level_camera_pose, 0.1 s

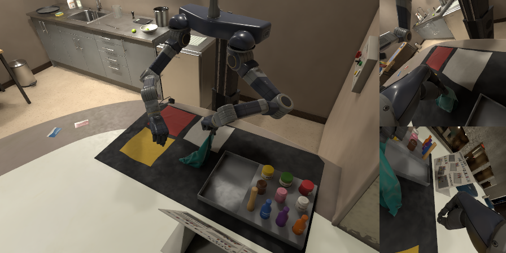R -163 805 775, -11 98 -18, 50 -10 -86, 0, tips 15 39 125, 18 50 125, 7 44 74, -10 40 66, -21 39 59. L 80 805 838, -1 100 2, 49 2 -87, 0, tips 7 -51 122, 19 -37 120, 6 -46 63, -10 -43 56, -22 -42 51. Base. Camera 989, -3 67 74, 100 4 0
R459701444489598482550490414000t500500500i500500500m500500500r500500500l500500500 L520701459499600502549502413000t500500500i500500500m500500500r500500500l500500500 B500500500

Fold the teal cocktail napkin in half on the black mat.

R461703445490598483547490412006t500489500i499516502m500500499l499500500 Lt510484494i502509494m500501500
